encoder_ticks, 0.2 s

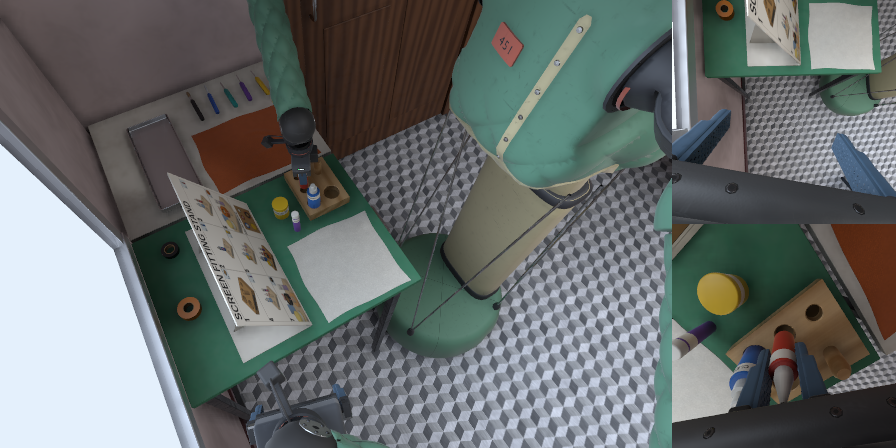R joints 73 65 -122 129 49 -60 102, 438 -317 900, 0 0 -100, -42 -91 0, 25. L joints 47 50 -44 109 88 -94 -57, 714 245 1181, -10 -39 -91, -97 26 0, 110. Torso joints 924. Base. Camera 701 337 1880, -24 -42 -87, -87 49 0
2874,2793,658,3517,2606,1364,3210,25,2584,2615,1546,3285,3049,974,1403,110,924,0,0,2048

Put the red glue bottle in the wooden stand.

2860,2785,659,3505,2597,1371,3214,0,2584,2615,1547,3285,3049,974,1404,110,924,0,0,2048
